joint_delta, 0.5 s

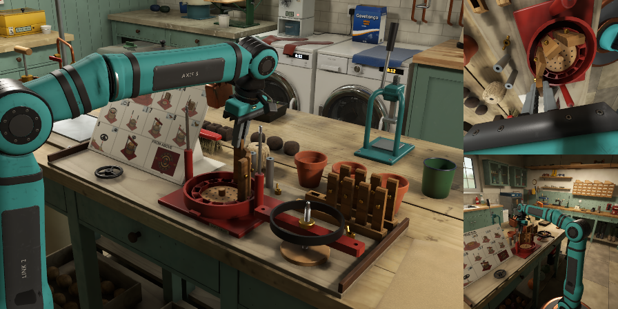R joints -5 0 91 12 92 -106, 640 101 170, -8 20 -98, -93 -36 0, 11. Camera 15 -969 660, 45 80 -39, 87 -49 0

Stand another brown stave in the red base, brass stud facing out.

R500500517500485497489
